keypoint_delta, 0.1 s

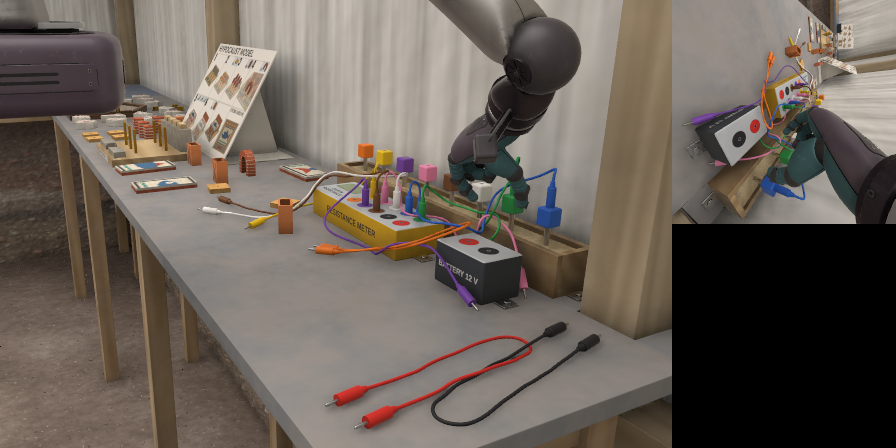R 213 228 826, 45 82 36, -72 9 69, 38, tips 15 11 124, 15 84 125, 6 44 74, -10 40 67, -21 39 59. Base. Camera 352, 0 31 95, 100 -1 0

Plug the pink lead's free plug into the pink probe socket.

R499502505493502501516501482t500511500i500488500m500500499r500500500l500500500 B500500500
